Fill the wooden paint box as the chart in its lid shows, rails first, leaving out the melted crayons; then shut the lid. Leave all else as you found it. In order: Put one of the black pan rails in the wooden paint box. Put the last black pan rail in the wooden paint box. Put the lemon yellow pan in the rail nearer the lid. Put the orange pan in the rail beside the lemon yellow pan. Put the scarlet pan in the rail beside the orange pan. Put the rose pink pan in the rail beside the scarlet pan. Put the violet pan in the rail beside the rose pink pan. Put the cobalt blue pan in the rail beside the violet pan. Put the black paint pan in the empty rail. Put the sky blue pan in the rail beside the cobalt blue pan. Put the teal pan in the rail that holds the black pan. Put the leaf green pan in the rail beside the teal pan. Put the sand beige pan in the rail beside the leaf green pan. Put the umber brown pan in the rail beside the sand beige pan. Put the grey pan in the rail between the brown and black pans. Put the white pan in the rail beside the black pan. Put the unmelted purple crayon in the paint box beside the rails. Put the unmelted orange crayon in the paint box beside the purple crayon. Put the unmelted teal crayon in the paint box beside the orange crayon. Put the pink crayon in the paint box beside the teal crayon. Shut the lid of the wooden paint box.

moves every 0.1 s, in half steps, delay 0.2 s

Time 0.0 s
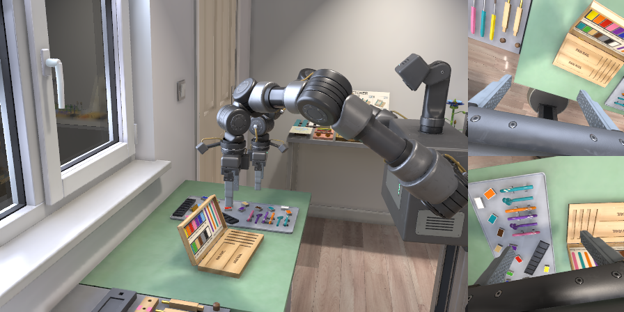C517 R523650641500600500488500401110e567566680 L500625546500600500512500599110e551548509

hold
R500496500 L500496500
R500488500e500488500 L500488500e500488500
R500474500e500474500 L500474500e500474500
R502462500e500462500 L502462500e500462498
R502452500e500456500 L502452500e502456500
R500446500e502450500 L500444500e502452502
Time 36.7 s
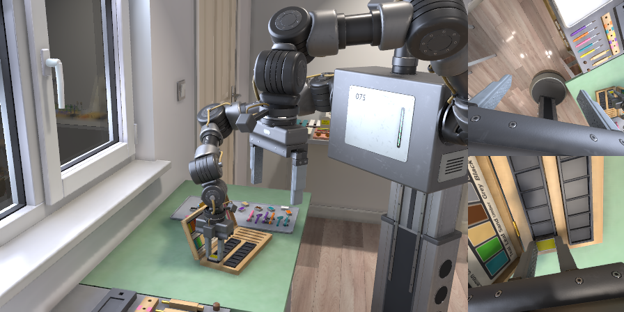C517 R486688573500600500590500457035e483591627 L521583447500600500446500584110e584506452

hold
R502490502
R504478504500502500500
R513466520500506500500
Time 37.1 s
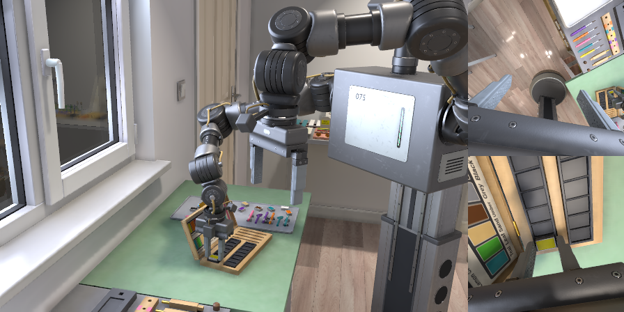C517 R486687573500600500590500457035e483591627 L521583447500600500446500584110e584506452

R527460539500510500500
R544470566500518500500
R559484588500524500500
R568496600500526500500
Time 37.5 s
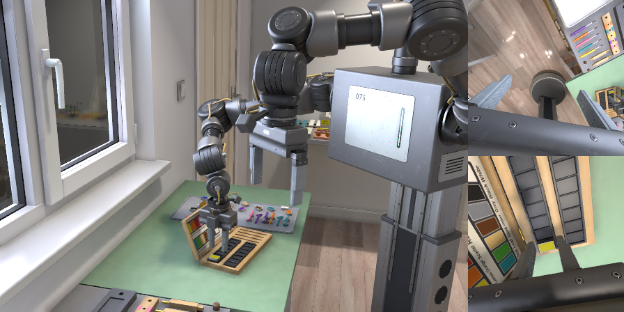C517 R490681579500600500588500453035e483587632 L521583447500600500446500584110e584506452

R568498600500526500500
R568500600500526498500
R568500600500526498500e545480590
R568500600500526500500e551476590
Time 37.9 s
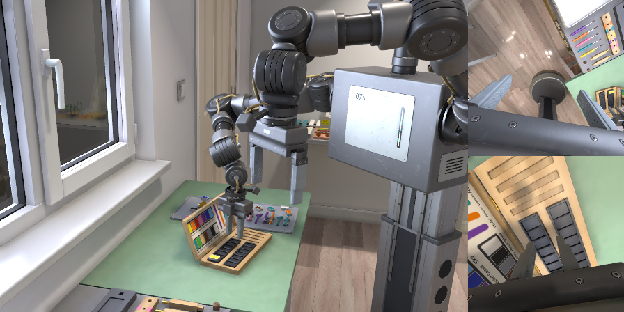C517 R503679598500600500578500437035e489586650 L521583447500600500446500584110e584506452

R567500598500526500500e557472590
R568500600500526500500
R568500600500526500500
R568500600500526500500
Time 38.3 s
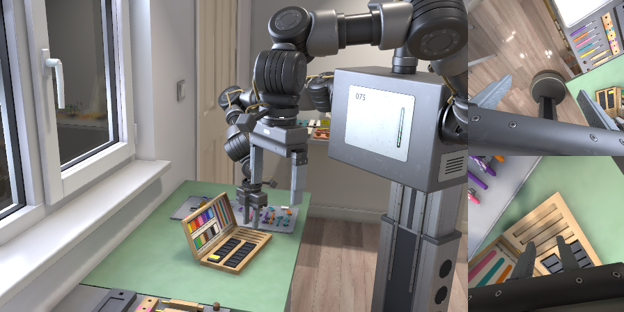C517 R517680618500600500565500424035e500582669 L521583447500600500446500584110e584506451

R567500598500526498500
R568498600500526498500
R566498600500526500500
R565500598500526500500
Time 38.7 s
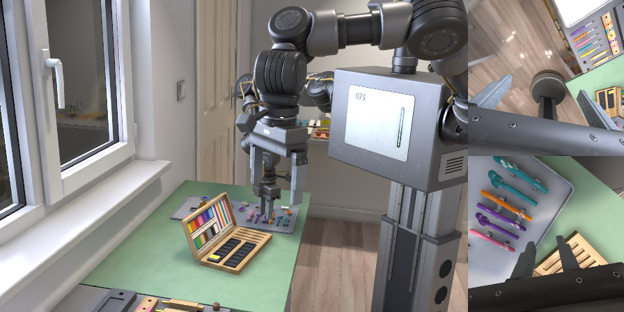C517 R531680638500600500550500413035e514572686 L521583447500600500446500584110e584506451

R565500598498528500500e547444530
R563502596498526502500e533464517
R557506590500524502500e508482504
R547518572500520500500e488512492
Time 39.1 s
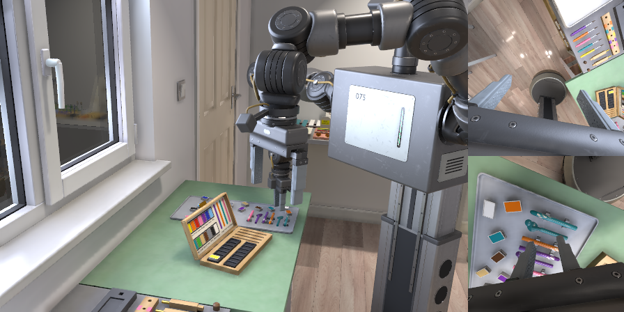C517 R545680659501600500533500406035e525559694 L521583447500600500446500584110e584506451

R534530551500514500500e480536491
R519532527500508500500
R506526512
R500514502
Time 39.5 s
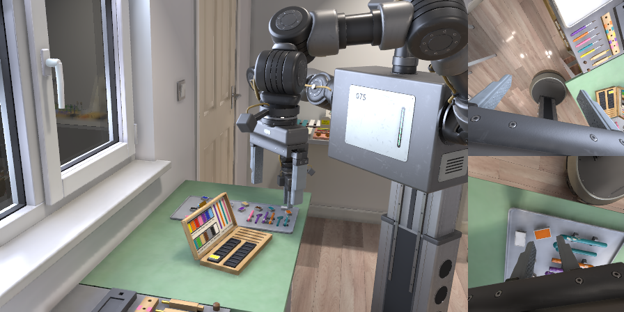C517 R554684672501600500521500402035e525560693 L521583447500600500446500584110e584506451

hold
hold
hold
R500500500
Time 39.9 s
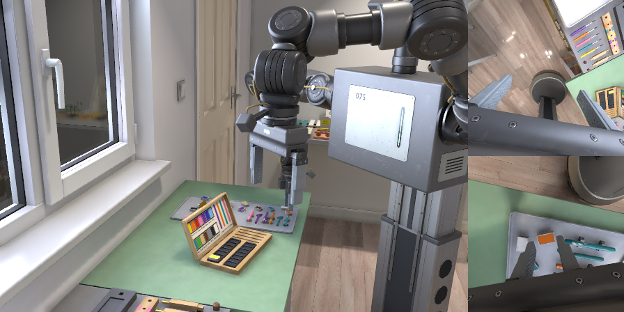C517 R554686673501600500521500402035e524564693 L521583447500600500446500584110e584506451

R500508500
R502520500
R502526500498498500500
R502522500
R500512500
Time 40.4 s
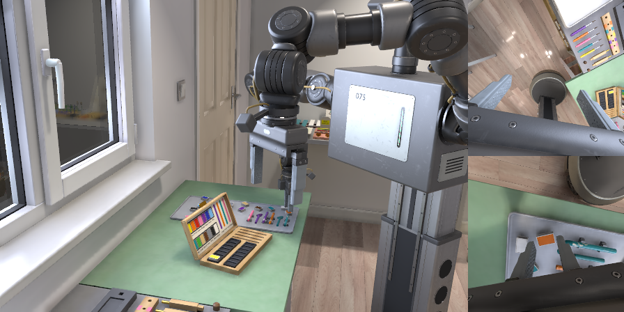C517 R554688673501600500520500402035e523566692 L521583447500600500446500584110e584506451

hold
hold
R502500500500500500493
hold
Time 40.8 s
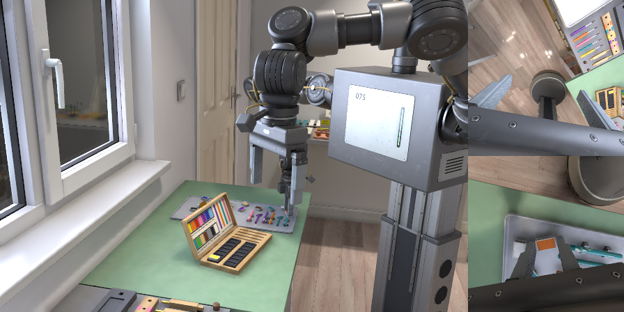C517 R554691673501600499521499402035e523569692 L521583447500600500446500584110e584506451

hold
hold
R500498500
R500490500502500502497
R498478498
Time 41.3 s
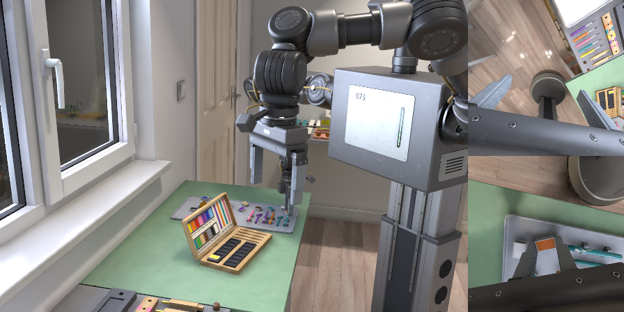C517 R555691673501600499521499402031e523569692 L521583447500600500446500584110e584506451

R494458488500498500500
R483444475500494500500
R464450449500486500500
R447466422500478500500
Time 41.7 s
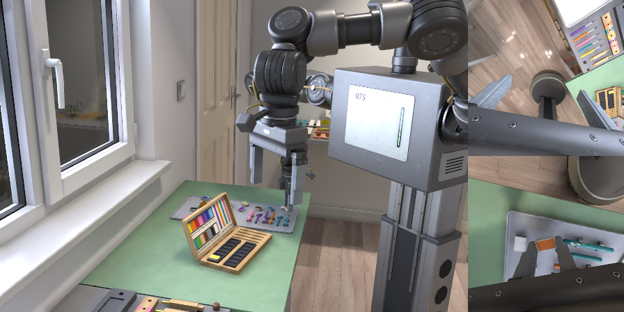C517 R554685671500600500522500403030e524564693 L521583447500600500446500584110e584506451

R437486408500474500500
R435496404500474500500
R435500404500474498500
R435500406500474498500
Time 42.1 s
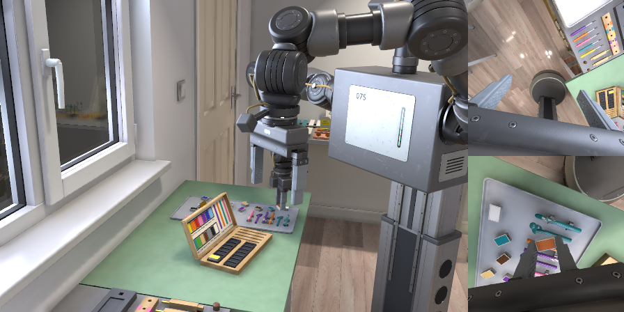C517 R543680656500600500537500407030e524558693 L521583447500600500446500584110e584506451

R435500408500474500500
R435500406500472500500
R435500406502472500500
R435500406502474500500
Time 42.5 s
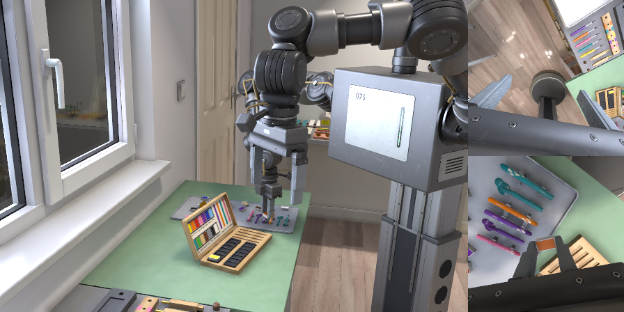C517 R529679637500600499553499415030e517569688 L521583447500600500446500584110e584506451

R435500408502474500500
R437500408502474500500
R437500406500474500500
R437500406500474500500e447530412
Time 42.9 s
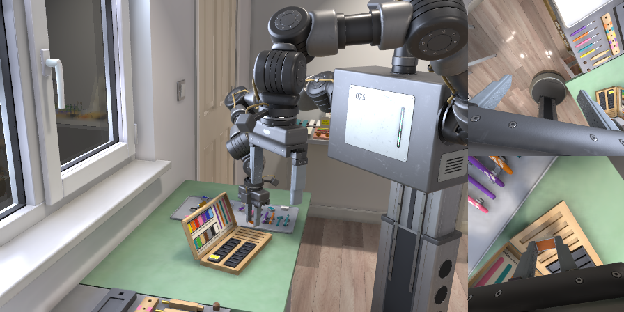C517 R516679618500600500568499427030e506583675 L521583447500600500446500584110e584506451

R437500406500474500500e443510404
R435500406500472500500e442494400
R437502408500474502500e449488402
R441504412500476502500e461494409
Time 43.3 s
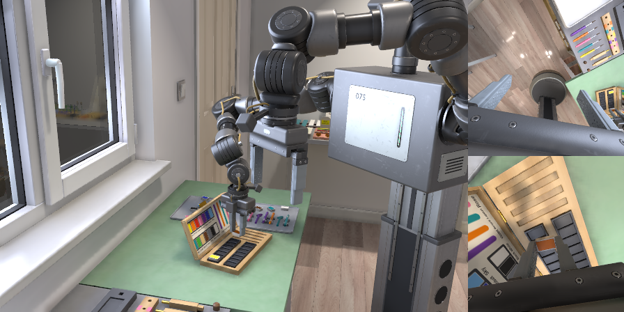C517 R502680599501600500580499440030e494589657 L521583447500600500446500584110e584506451

R449510428500480500500e475506425
R460516443500484500500e486512442
R477520467500490500500e493510464
R489520484
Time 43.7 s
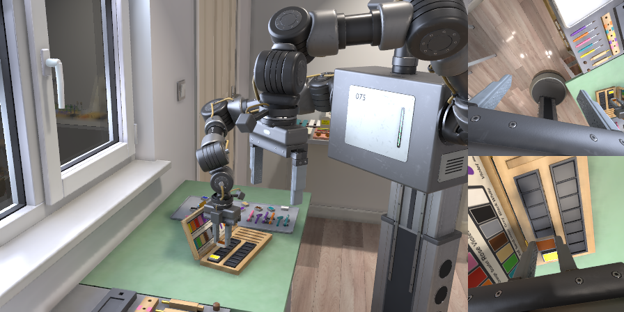C517 R491681582500600500589500454030e486588639 L521583447500600500446500584110e584506451

hold
hold
R500500500
hold
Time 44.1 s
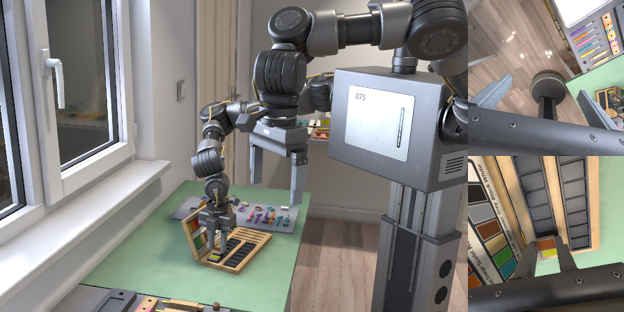C517 R488684579501600500590500457030e485590634 L521583447500600500446500584110e584506451

hold
R502502498
R504506498
R504508498
R502510500
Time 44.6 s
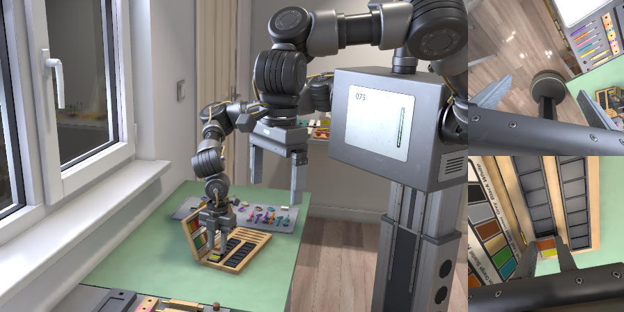C517 R489685579500600500590500457030e485590634 L521583447500600500446500584110e584506451

R500510500
R500510500
R500508500
R500506500
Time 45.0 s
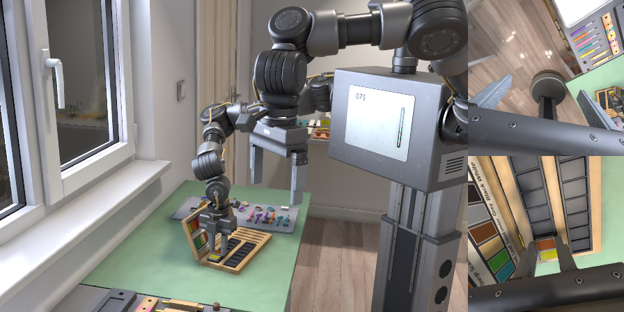C517 R489687579500600500590500457030e485592634 L521583447500600500446500584110e584506451

hold
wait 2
R502500500500498500511
hold
R500498500
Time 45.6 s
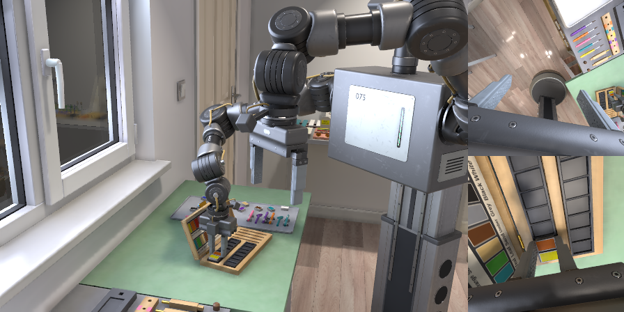C517 R489688579500600500590500457030e485592633 L521583447500600500446500584110e584506451

hold
hold
hold
R500494500
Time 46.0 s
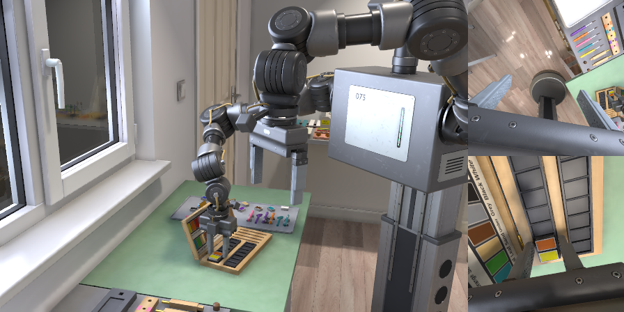C517 R489687579500600500590500457041e485592633 L521583447500600500446500584110e584506451

R500486500
R506474510
R517462527500496500500
R530462553500492500500
R545476578500486500500
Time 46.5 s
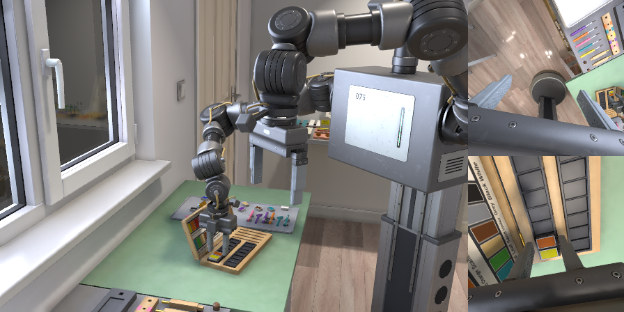C517 R489685579500600500591500458041e485591634 L521583447500600500446500584110e584506451

R555490596500484500500
R558498600500482500500
R556500600500482500500
R556500600500484500500
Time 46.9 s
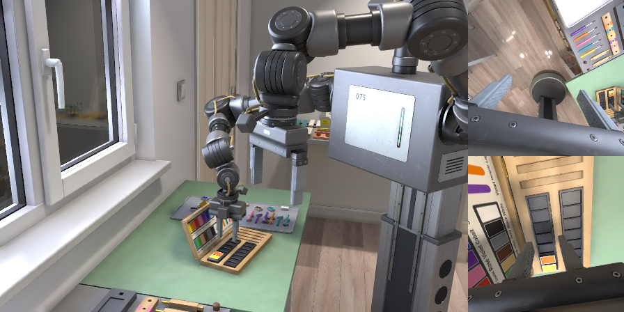C517 R497679593500600500594500465041e489587649 L521583447500600500446500584110e584506451

R556500600500484500500
R556500600500484500500
R552500602500482500500
R540498605500482500500
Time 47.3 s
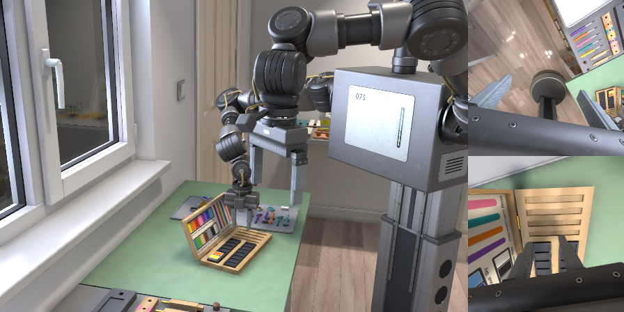C517 R509680613500600500597500476041e499582668 L521583447500600500446500584110e584506451

R522498609500482500500
R502500612500484500500
R480500609500484500500
R458500606500482500500
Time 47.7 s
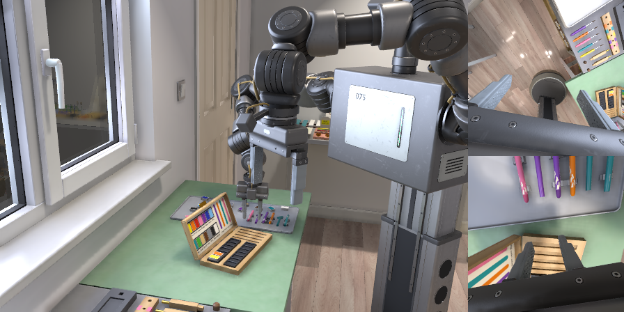C517 R517679635500600500599500489041e513571685 L521583447500600500446500584110e584506451

R443498598500482500500
R437500594500482500500e529474519
R435502592500482500500
R437506590500484500500
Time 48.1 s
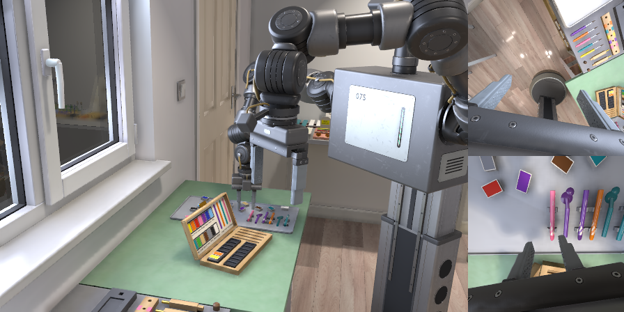C517 R510680656500600500600500500041e523560692 L521583447500600500446500584110e584506451

R445512578500486500500
R458526560500488500500
R473532537
R487528518
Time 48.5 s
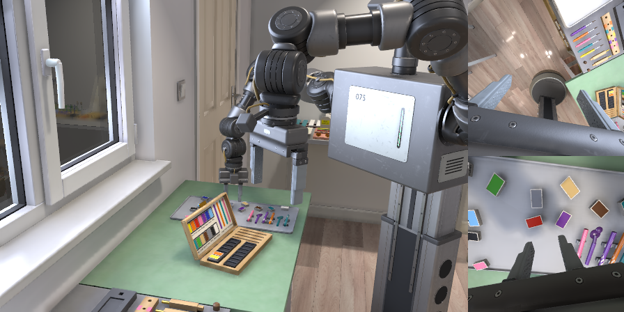C517 R498681674500600499599500512041e525558693 L521583447500600500446500584110e584506452

R496518506
hold
R502502500
hold
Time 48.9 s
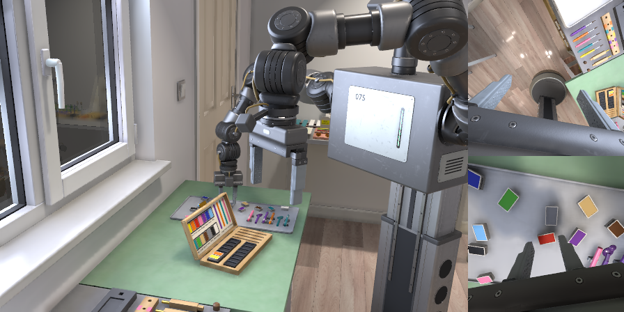C517 R494686679500600499599500515041e522562692 L521583447500600500446500584110e584506452

hold
R500512498500498500500
R500524498
R500526498
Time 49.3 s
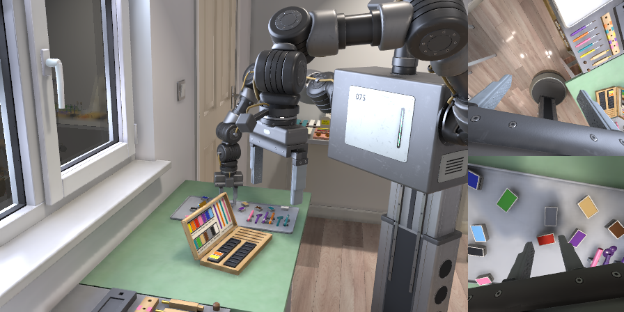C517 R494687679500600500599500515041e522562692 L521583447500600500446500584110e584506452

R500518498
hold
R500502500
hold
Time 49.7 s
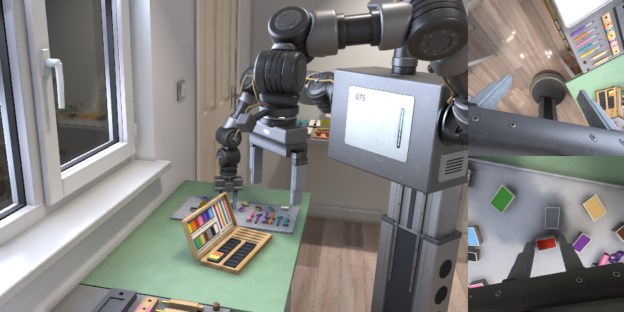C517 R494691679500600499599500516041e520565690 L521583447500600500446500584110e584506452

R500500500500500500487
hold
hold
hold
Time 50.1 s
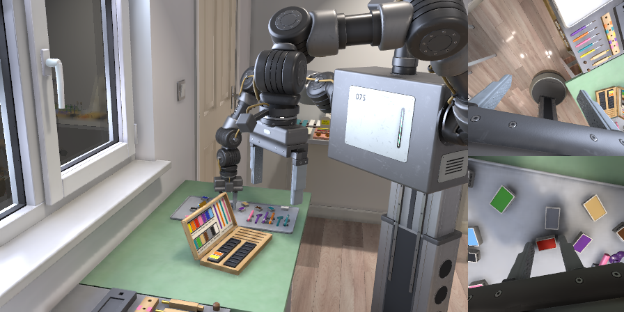C517 R494692679500600500599500516034e519565690 L521583447500600500446500584110e584506452

R502494500
R502484500500500500497
R504468496
R510450486500502500500
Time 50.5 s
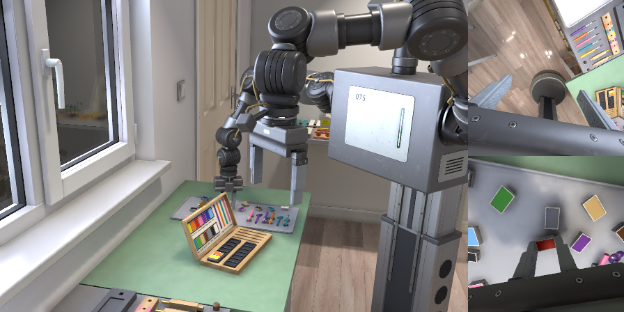C517 R494691679500600500599500516030e520565690 L521583447500600500446500584110e584506452

R525446465500508500500
R542456440500512500500
R555474422500516500500
R561488412500516500500
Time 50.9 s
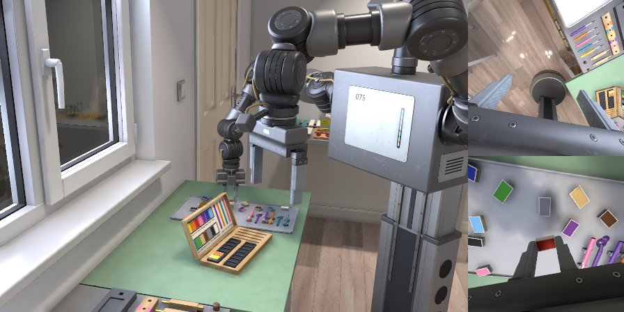C517 R497682675500600500599500512030e524559693 L521583447500600500446500584110e584506452

R563498410500518500500
R563502408500518500500
R555502406500518500500
R545500400500516498500
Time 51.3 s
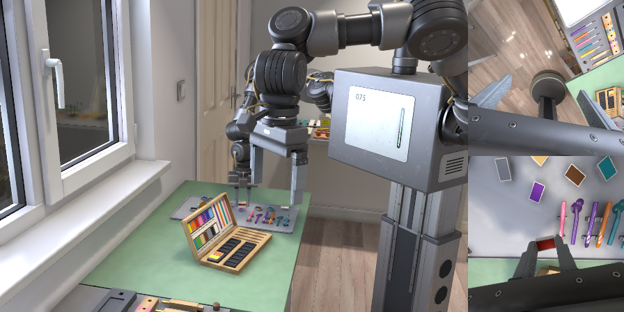C517 R510679657500600500600500500030e524559693 L521583447500600500446500584110e584506452

R524500395500516498500
R504500394500518500500e436566440
R484500394500518500500e429562428
R464500397500518500500e427552421
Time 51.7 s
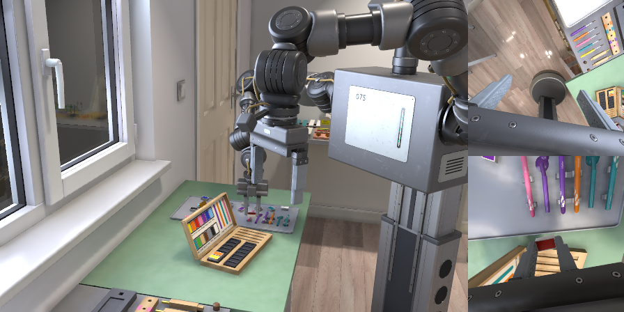C517 R517679636500600500599500488030e516569687 L521583447500600500446500584110e584506452

R454500400500518498500
R449500404500518500500
R447500404500518500500
R447500406500518500500
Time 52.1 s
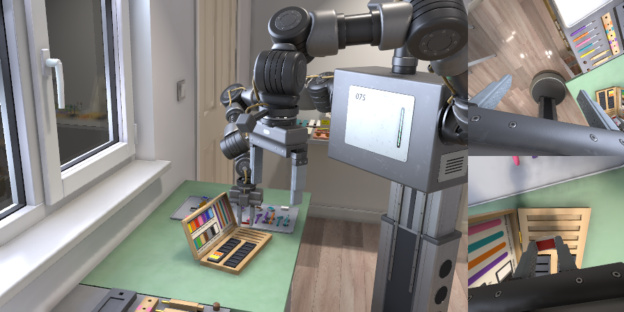C517 R510679616500600500597500476030e501580672 L521583447500600500446500584110e584506451

R445500406500516500500
R449502410500516500500
R453508420500514500500
R462514435500512500500
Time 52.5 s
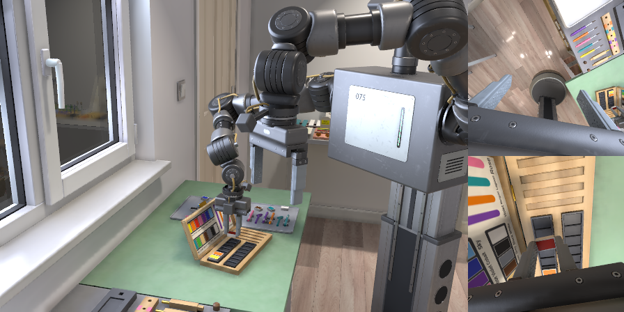C517 R498680597500600500594500465030e491586654 L521583447500600500446500584110e584506451

R474520455500508502500e486512452
R487520474500504502500
R496516490500502500500
hold
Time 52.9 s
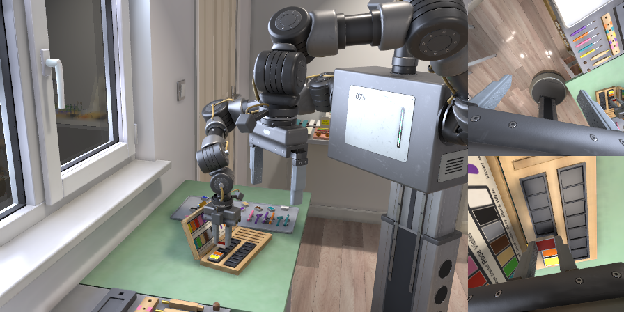C517 R491683585500600500591500458030e486589641 L521583447500600500446500584110e584506451

hold
hold
R500502500
R502506498
R502508498
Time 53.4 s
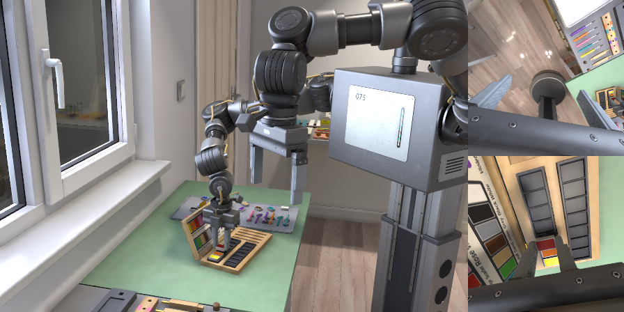C517 R491684584500600500590500457030e486590639 L521583447500600500446500584110e584506451

R502510500
R500510500
R500510500
R500506500
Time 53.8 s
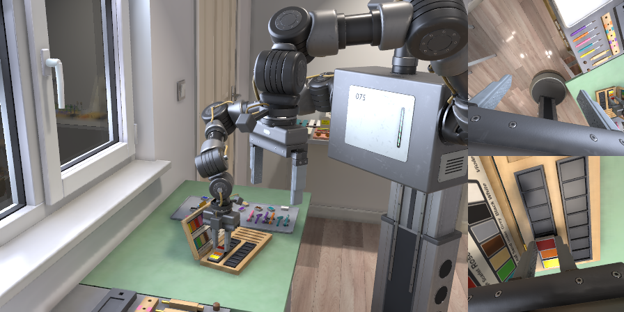C517 R491686584500600500590500457030e486591639 L521583447500600500446500584110e584506451

R500506500
hold
hold
hold
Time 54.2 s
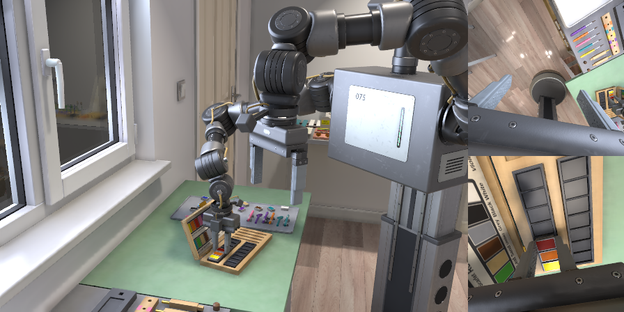C517 R491687584500600500590500457030e487592638 L521583447500600500446500584110e584506451

R500498500500500500511
hold
hold
hold
hold
